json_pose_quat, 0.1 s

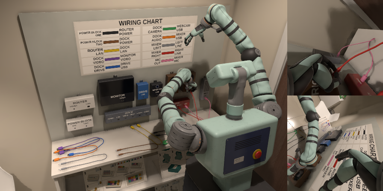R 535 -83 606, 44 -29 -85, 27 94 -18, 81, tips 13 -10 103, 18 89 104, 3 90 105. L 612 -148 227, 34 0 -94, 0 100 0, 0, tips 15 -31 89, 15 -47 91, 6 -38 52. Base. Camera -502 631 921, 82 -31 -48, -35 -93 1
{"right": {"position": [0.535, -0.083, 0.606], "rotation": [0.246, 0.110, 0.955, -0.125], "gripper": 0.081, "thumb": [0.013, -0.010, 0.103], "index": [0.018, 0.089, 0.104], "middle": [0.003, 0.090, 0.105]}, "left": {"position": [0.612, -0.148, 0.227], "rotation": [0.171, 0.001, 0.985, -0.001], "gripper": 0.000, "thumb": [0.015, -0.031, 0.089], "index": [0.015, -0.047, 0.091], "middle": [0.006, -0.038, 0.052]}, "base": [0.000, 0.000, 0.000]}

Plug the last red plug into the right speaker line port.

{"right": {"position": [0.534, -0.083, 0.606]}, "left": {"position": [0.613, -0.148, 0.226], "thumb": [0.016, -0.039, 0.086], "index": [0.017, -0.040, 0.087], "middle": [0.006, -0.038, 0.053]}}
